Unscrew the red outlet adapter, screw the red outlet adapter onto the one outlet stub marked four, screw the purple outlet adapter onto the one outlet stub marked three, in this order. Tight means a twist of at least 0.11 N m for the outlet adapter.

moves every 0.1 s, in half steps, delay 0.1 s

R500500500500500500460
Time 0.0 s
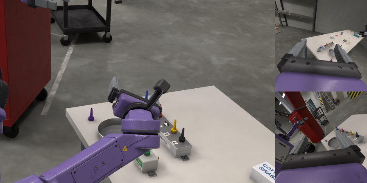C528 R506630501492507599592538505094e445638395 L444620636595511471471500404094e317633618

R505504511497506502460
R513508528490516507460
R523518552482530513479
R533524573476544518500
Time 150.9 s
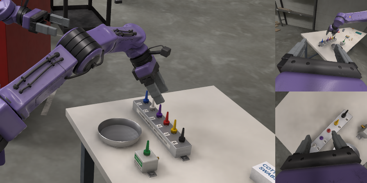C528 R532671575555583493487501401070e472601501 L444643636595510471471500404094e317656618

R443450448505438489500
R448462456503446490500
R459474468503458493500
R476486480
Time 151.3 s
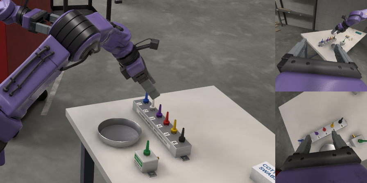C528 R523663567560579515521503402070e471589481 L444643635595510471471500404094e317656618

R490494493500488500500
R496500498
hold
hold
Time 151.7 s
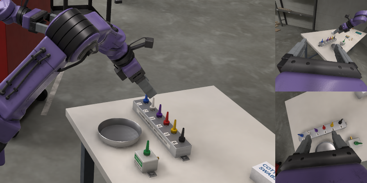C528 R521662565559578520529503404070e472588478 L444643636595510471471500404094e317656618

hold
hold
hold
hold
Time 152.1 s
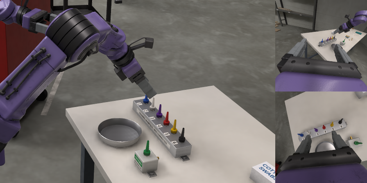C528 R521662565559579520529503404070e472588478 L444643636595511471471500404094e317656618

hold
hold
hold
hold
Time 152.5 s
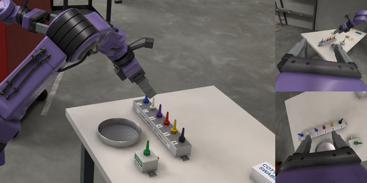C528 R521662565559579520529503404070e472588478 L444643636595511471471500404094e317656618

done
